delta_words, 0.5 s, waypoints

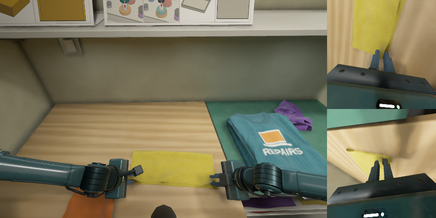R 185 573 280, -39 83 38, 3 43 -90, 12. L -121 571 287, 24 87 43, 0 45 -90, 13. Base. Head 0 40. Camera 1395, 0 64 77, 100 0 0

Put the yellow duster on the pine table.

R left 1 down 1 near 8 tipnear 6 tipright 3 open 6 L near 8 tipnear 5 ccw 1 tipleft 2 open 6 B500500500 E500500
